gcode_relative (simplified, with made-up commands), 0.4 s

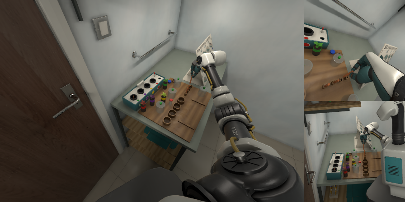R 547 -620 150, 9 -3 -100, 96 -26 9, 0, tips 15 38 125, 16 56 126, 7 43 67, -10 40 60, -21 40 54. Base. Head -28 45. Camera 88 -45 623, 59 -33 -74, -47 -88 2

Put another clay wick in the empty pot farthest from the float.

G91 G1 X22.9 Y81.8 Z12.5
M100 (middle) 0.0 1.1 -1.4
